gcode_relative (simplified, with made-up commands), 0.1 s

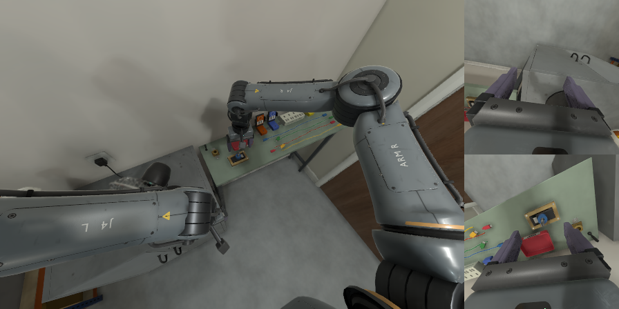R 571 -238 124, -1 0 -100, 22 98 0, 85. L 321 5 137, 0 0 -100, 0 100 0, 94. Camera 221 -30 716, 47 -23 -85, -44 -90 0

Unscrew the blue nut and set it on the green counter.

T1 G91 G1 X1.6 Y0.9 Z-6.4 A0.3 B-0.5 C-1.2 S47.5
